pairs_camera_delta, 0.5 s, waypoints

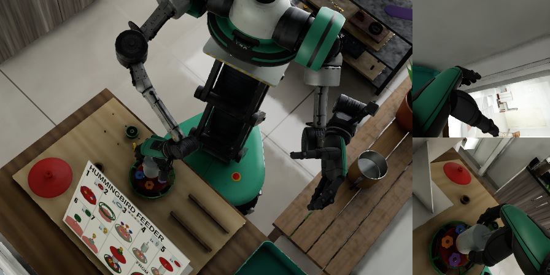R -180 81 1576, -11 45 89, -89 -44 11, 54, tips 14 9 124, 24 78 125, 6 79 126, -11 43 56, -22 41 51. L 216 92 1048, -86 34 -38, -39 -92 6, 96, tips 15 12 123, 21 -106 124, 4 -106 125, -13 -107 122, -28 -104 102. Base. Camera 1628, 10 -44 -89

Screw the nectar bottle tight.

R: position x=-1 y=+2 z=-1 rotation rx=+5.4 ry=-23.2 rz=-47.3 grip=+11 thumb thumb_x=+0 thumb_y=-4 thumb_z=+0 index index_x=+0 index_y=+9 index_z=+0 middle middle_x=+0 middle_y=+9 middle_z=+0 ring ring_x=+1 ring_y=-3 ring_z=+8 little little_x=+1 little_y=-3 little_z=+7 | L: position x=+0 y=+0 z=+0
